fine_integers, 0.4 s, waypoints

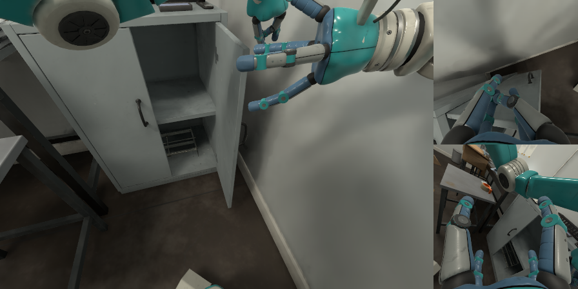R 403 118 881, -23 96 -17, 96 20 -19, 126, tips 0 -73 123, 72 0 123, 0 72 123, -72 0 123. L 641 163 841, 50 -6 -86, -36 -92 -14, 0, tips 0 -19 112, 18 0 131, 0 -24 131, -18 0 131. Camera 149 39 966, 63 34 -70, 48 -88 0
40274,11806,88149,-12559,-13131,-8267,12610,0,-7254,12323,7235,0,12329,0,7236,12329,-7235,0,12329,64131,16288,84139,-29323,6009,-8055,0,0,-1918,11225,1806,0,13054,0,-2375,13087,-1805,0,13054

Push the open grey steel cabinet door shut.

40274,11804,88144,-12555,-13140,-8274,12610,0,-7253,12323,7235,0,12329,0,7235,12329,-7235,0,12329,64039,16412,82291,-29325,6005,-8052,0,0,-2222,10910,1763,0,13047,0,-2053,13035,-1763,0,13047
